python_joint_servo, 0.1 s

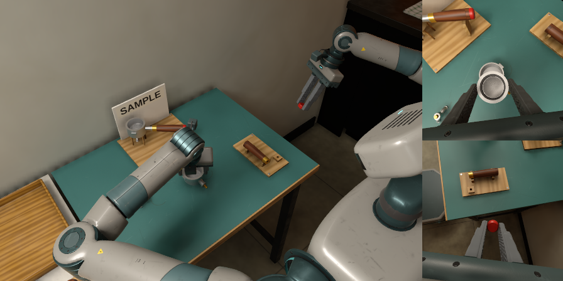R joints 65 75 -54 110 -80 85 -37, 535 -414 155, 15 33 -93, 94 -33 3, 25. L joints 75 31 -77 118 -116 84 47, 593 40 87, 32 -25 -92, -60 -80 1, 70. Torso joints 646. Base. Camera -2 429 971, 54 -43 -72, -63 -77 -2
right.servo_j([1.140, 1.315, -0.944, 1.923, -1.405, 1.492, -0.653])
right.gripper.move(0.025)
left.servo_j([1.311, 0.538, -1.343, 2.053, -2.031, 1.465, 0.821])
left.gripper.move(0.070)
torso.move(0.646)
base.move(0.000, 0.000, 0.000)

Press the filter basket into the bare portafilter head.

right.servo_j([1.140, 1.315, -0.944, 1.924, -1.404, 1.491, -0.653])
right.gripper.move(0.016)
left.servo_j([1.309, 0.493, -1.349, 1.968, -2.047, 1.443, 0.785])
left.gripper.move(0.060)
